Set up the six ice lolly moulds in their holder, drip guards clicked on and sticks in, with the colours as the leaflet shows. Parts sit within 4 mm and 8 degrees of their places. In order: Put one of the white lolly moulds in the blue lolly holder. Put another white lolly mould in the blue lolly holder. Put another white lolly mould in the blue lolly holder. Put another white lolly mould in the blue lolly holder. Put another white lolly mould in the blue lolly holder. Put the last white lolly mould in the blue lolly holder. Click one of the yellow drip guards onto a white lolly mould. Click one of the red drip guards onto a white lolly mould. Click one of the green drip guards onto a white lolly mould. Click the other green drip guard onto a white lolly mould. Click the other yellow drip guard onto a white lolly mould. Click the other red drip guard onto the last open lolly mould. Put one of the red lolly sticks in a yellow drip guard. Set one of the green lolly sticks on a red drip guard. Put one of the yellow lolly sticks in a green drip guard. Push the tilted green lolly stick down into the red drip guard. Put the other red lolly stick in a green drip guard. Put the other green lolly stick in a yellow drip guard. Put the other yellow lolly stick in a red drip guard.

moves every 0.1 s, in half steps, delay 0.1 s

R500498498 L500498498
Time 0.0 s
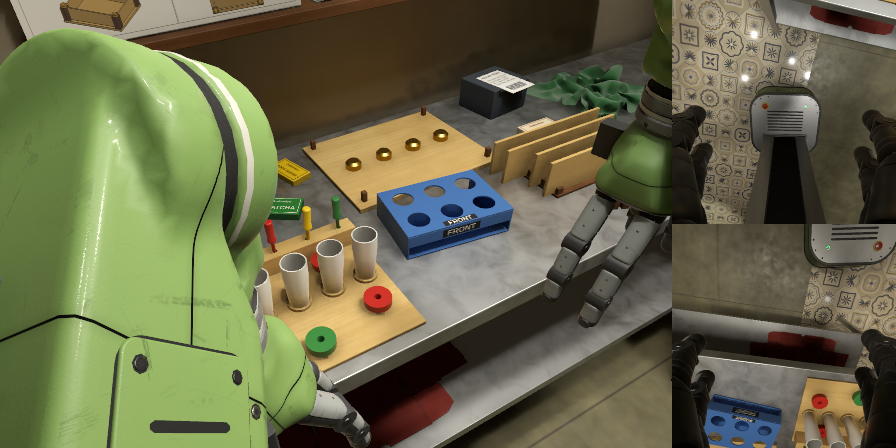C540 R563584331500600500420500440126t518426647i518574647m482574647r482426647e570549259 L482584283500600500580500560126t518574647i518426647m482426647r482574647e490542209

B501499504
B503497515
L500500498 B507493530
B510490544
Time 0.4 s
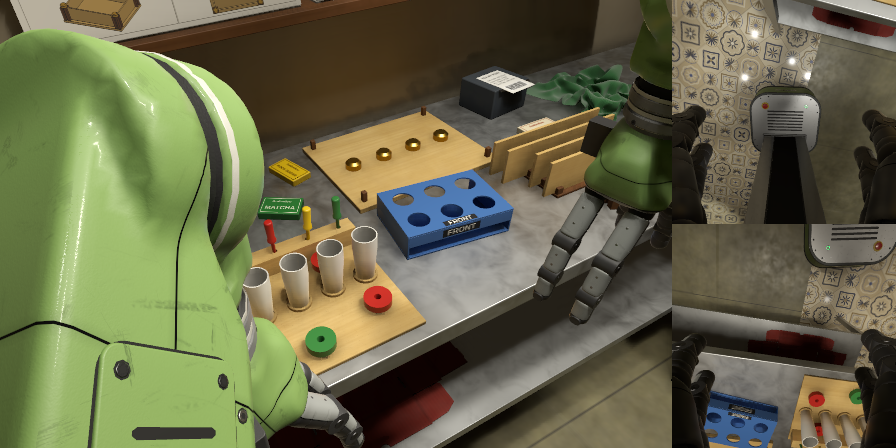C540 R560584332500600500422500437126t518426647i518574647m482574647r482426647e569549261 L480584282500600500578500562126t518574647i518426647m482426647r482574647e490542209

R500502502 B513488555
B515486564
B517484570
B517484573
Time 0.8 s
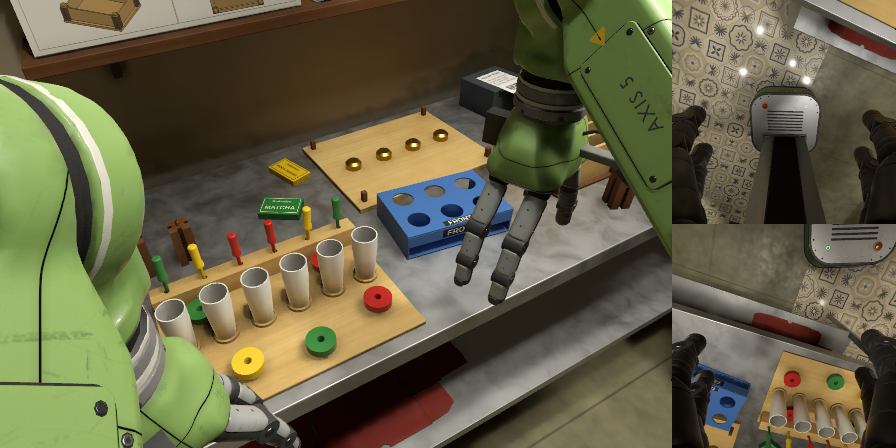C540 R539584341500600500434500425126t518426647i518574647m482574647r482426647e561549271 L469584279500600500566500575126t518574647i518426647m482426647r482574647e491542208

B517484573
B516485570
B515487563
B512489553
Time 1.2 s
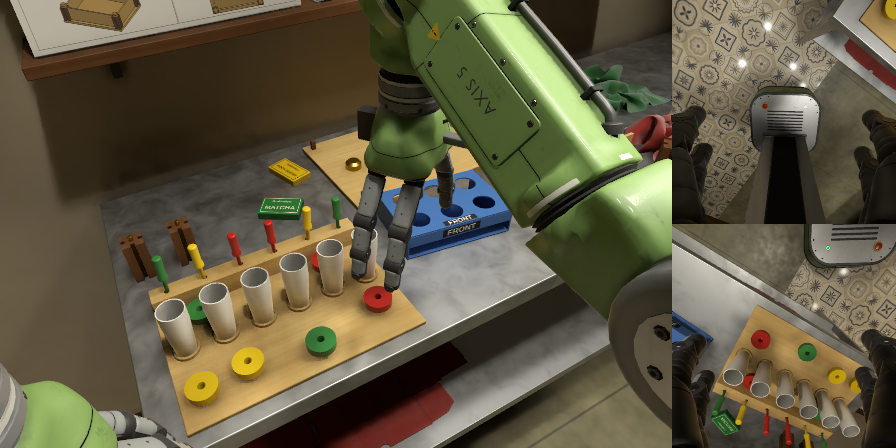C540 R511584347500600500451500413126t518426647i518574647m482574647r482426647e548549284 L456584271500600500549500587126t518574647i518426647m482426647r482574647e493542207

B509491541
B506494527
B503497512
hold
